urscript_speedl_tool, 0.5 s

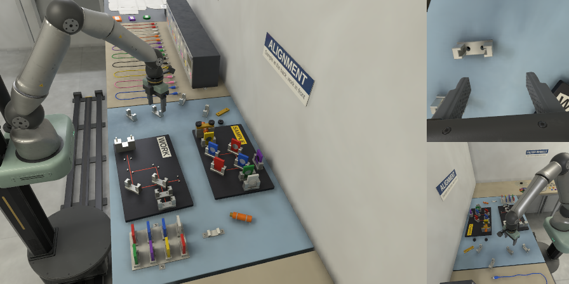R -196 785 1083, 0 100 0, 77 0 -63, 70. Base. Camera 869, 4 67 74, 100 -7 0

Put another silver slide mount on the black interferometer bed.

speedl(in_tool([0.054, -0.060, 0.027, 0.00, 0.00, 0.03]), a=5)
rq_move(93)
set_base([0.000, 0.000, 0.000])
